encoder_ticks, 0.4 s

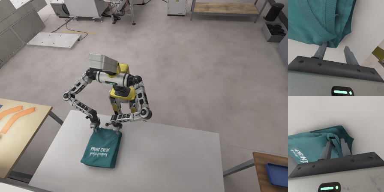R joints 67 37 -95 110 -131 74 164, 428 -109 78, 30 3 -95, -95 -11 -30, 30. L joints 80 32 -109 109 -112 70 2, 385 105 78, 9 1 -100, -98 -15 -9, 56. Torso joints 484. Base. Camera 834 564 1391, -55 -21 -81, -27 96 -6
2811,2468,967,3299,553,2886,3910,30,2964,2417,808,3291,778,2848,2066,56,484,0,0,2048

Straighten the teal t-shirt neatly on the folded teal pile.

2822,2456,983,3264,656,2910,3852,47,2964,2417,808,3290,778,2848,2065,56,484,0,0,2048
